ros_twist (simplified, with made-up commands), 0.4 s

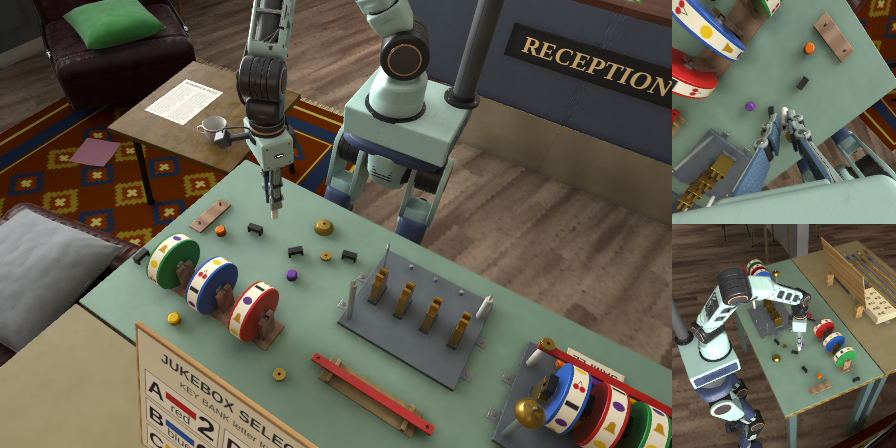R 406 -114 162, 1 0 -100, -56 -83 -1, 14. Base. Camera 941 279 855, -59 -27 -76, -46 88 5

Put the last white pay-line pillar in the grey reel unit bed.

twist: {linear: {x: -0.056, y: 0.223, z: 0.041}, angular: {x: 0.00, y: -0.01, z: 0.00}}
gripper: {position: 0.001}
cmd_vel: {linear: {x: 0.000, y: 0.000}, angular: {z: 0.000}}
